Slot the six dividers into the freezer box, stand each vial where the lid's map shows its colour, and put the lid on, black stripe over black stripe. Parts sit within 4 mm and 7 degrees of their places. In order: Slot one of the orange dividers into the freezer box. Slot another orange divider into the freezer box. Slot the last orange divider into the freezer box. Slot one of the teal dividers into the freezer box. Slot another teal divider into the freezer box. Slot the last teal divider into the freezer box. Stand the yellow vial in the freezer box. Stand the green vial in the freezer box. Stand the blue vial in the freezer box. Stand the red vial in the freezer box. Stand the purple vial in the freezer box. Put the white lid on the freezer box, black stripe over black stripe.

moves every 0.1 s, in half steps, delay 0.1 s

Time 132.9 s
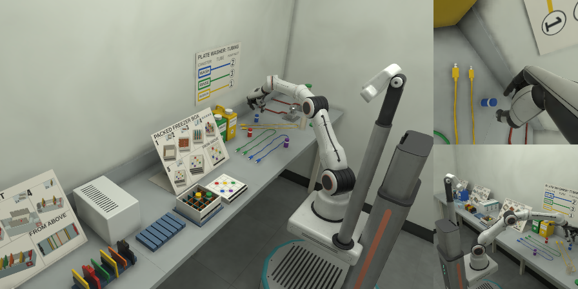C530 R582714730528590534422500562026t521533676i522599678m509562605r486557594l470556584e627647594

hold
R499496496
hold
hold
R500498497
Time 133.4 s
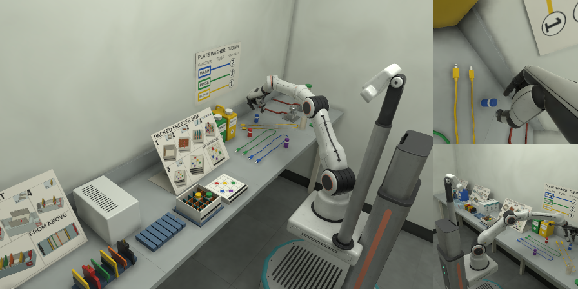C530 R581714730528590535422500562026t521533676i522599678m509562605r486557594l470556584e627647593

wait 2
R500512494
R501528492t500502500i499497499
R500532494i500496499
R500528497t500506499i500493498m500500497r500501497l500500498
R500522497t500503500i500497500m500501500r499500500l500500501
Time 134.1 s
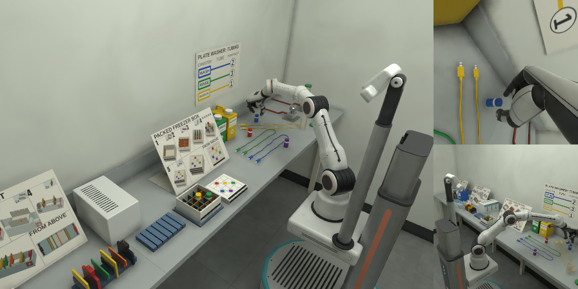C530 R581719729528590535422500562023t521535676i522597678m509561605r486557594l470556584e627646593

R502516499t500503501m500500501r500500501l500500501
R502508499t500498501i499503501m500500502
Rt500502500i500498500m500500499r500500499l500500499
Ri500499500m500501500r500500499l501500500
R500496497t500504499
Rt500507499i500495499m500500498r500501497l501500498
